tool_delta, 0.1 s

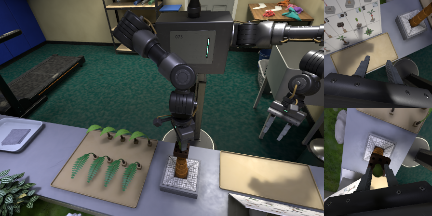R 39 568 424, 0 100 -1, -30 1 96, 33. L 405 572 457, -32 91 -27, -65 0 76, 43. Base. Camera 845, -4 66 75, 100 7 0

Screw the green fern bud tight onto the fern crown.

R500500500500499452500 L500500500 B500500500
